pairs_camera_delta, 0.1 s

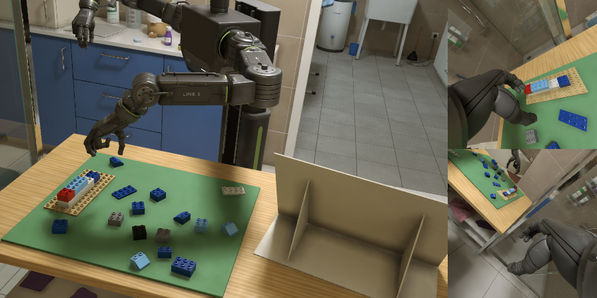R -485 -377 1615, -9 88 47, -12 46 -88, 53, tips 13 6 104, 20 72 106, 6 72 105, -8 34 55, -18 33 50. L -298 5 1160, -9 87 48, 99 1 17, 53, tips 13 -7 105, 20 -72 105, 5 -73 105, -8 -34 56, -18 -33 50. Base. Camera 742, 9 -88 -47

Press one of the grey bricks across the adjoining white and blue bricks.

R: position x=+0 y=+0 z=+0 grip=-1 thumb thumb_x=+0 thumb_y=+0 thumb_z=+0 index index_x=+0 index_y=+0 index_z=+0 middle middle_x=+0 middle_y=+1 middle_z=+0 ring ring_x=+0 ring_y=+0 ring_z=+0 little little_x=+0 little_y=+0 little_z=+0 | L: position x=+18 y=+72 z=-21 rotation rx=-1.3 ry=+6.0 rz=+3.4 grip=+1 thumb thumb_x=+0 thumb_y=+1 thumb_z=+0 index index_x=+0 index_y=+0 index_z=+0 middle middle_x=+0 middle_y=-1 middle_z=+0 ring ring_x=+0 ring_y=+0 ring_z=+0 little little_x=+1 little_y=+0 little_z=+1 | base forward=+0 left=+0 turn_left=+0.0
